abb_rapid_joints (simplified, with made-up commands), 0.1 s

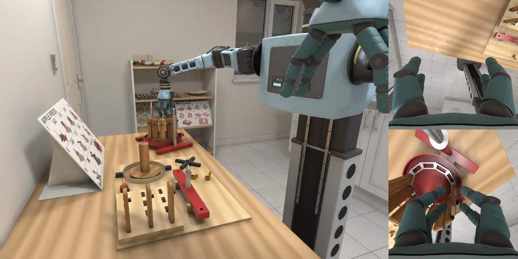R joints 78 111 -95 77 -81 75 -71, 226 -693 927, 1 1 -100, -81 -59 -1, 25, tips 19 -21 131, 19 20 132, -19 20 131, -19 -20 131. L joints 126 66 -99 108 -68 108 -45, 409 290 1167, 0 0 -100, 0 -100 0, 112, tips 19 66 131, 19 -66 131, -19 -66 131, -19 66 131. Torso joints 720. Base. Camera 744 470 1212, -49 -82 -28, -86 51 0
T_ROB_R: MoveAbsJ [78.1,111.3,-94.9,77.4,-81.3,75.3,-71.2], v10, fine, tool0;
T_ROB_R: g_MoveTo 24.7;
T_ROB_R: Set_thumb [18.6,-20.6,131.3];
T_ROB_R: Set_index [18.6,20.3,131.6];
T_ROB_R: Set_middle [-18.6,20.2,131.1];
T_ROB_R: Set_ring [-18.6,-20.1,131.4];
T_ROB_L: MoveAbsJ [125.7,65.6,-99.1,108.0,-68.4,107.6,-45.4], v10, fine, tool0;
T_ROB_L: g_MoveTo 111.7;
T_ROB_L: Set_thumb [18.6,66.1,131.0];
T_ROB_L: Set_index [18.6,-66.1,131.1];
T_ROB_L: Set_middle [-18.6,-66.1,131.1];
T_ROB_L: Set_ring [-18.6,66.1,131.0];
Set_torso [720.4];
Set_base [0.0,0.0,0.0];

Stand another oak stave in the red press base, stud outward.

T_ROB_R: MoveAbsJ [78.1,111.5,-94.0,77.6,-81.6,76.2,-71.1], v40, fine, tool0;
T_ROB_R: g_MoveTo 25.3;
T_ROB_R: Set_thumb [18.6,-21.2,131.3];
T_ROB_R: Set_index [18.6,20.8,131.5];
T_ROB_R: Set_middle [-18.6,20.5,131.1];
T_ROB_R: Set_ring [-18.6,-20.6,131.4];
Set_base [-0.2,-0.1,0.0];
